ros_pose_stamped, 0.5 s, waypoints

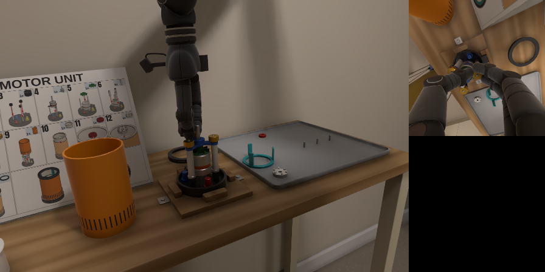R 583 -58 134, 0 0 -100, 68 -73 0, 5, tips 0 -18 174, 15 0 171, -15 20 178. Base. Camera 163 308 307, 68 -66 -32, -71 -70 -7
pose: {position: {x: 0.5833, y: -0.0580, z: 0.1343}, orientation: {x: 0.931, y: 0.364, z: -0.002, w: 0.001}}
gripper: {position: 0.0055}
thumb: {thumb_x: 0.0000, thumb_y: -0.0179, thumb_z: 0.1740}
index: {index_x: 0.0152, index_y: -0.0002, index_z: 0.1706}
middle: {middle_x: -0.0152, middle_y: 0.0202, middle_z: 0.1782}
base: {forward: 0.0000, left: 0.0000, turn_left: 0.000}

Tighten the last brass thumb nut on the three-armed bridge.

pose: {position: {x: 0.5782, y: -0.0609, z: 0.1308}, orientation: {x: 0.984, y: 0.180, z: -0.004, w: 0.002}}
gripper: {position: 0.0300}
thumb: {thumb_x: 0.0000, thumb_y: -0.0298, thumb_z: 0.1771}
index: {index_x: 0.0152, index_y: 0.0232, index_z: 0.1780}
middle: {middle_x: -0.0152, middle_y: 0.0242, middle_z: 0.1782}
base: {forward: 0.0001, left: 0.0000, turn_left: 0.000}
